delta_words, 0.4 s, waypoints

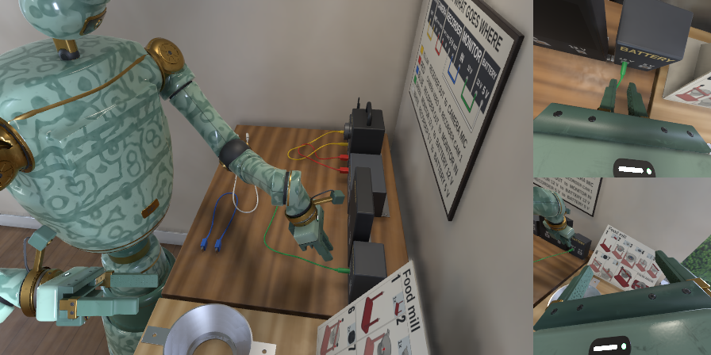R -199 465 324, 99 9 4, 9 -62 -78, 110. L 123 684 580, 46 88 -8, -16 -1 -99, 20. Base. Camera 1632, -2 62 79, 100 3 0

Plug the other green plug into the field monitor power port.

R right 0 L left 33 up 12 away 46 tipaway 1 ccw 11 B500500500
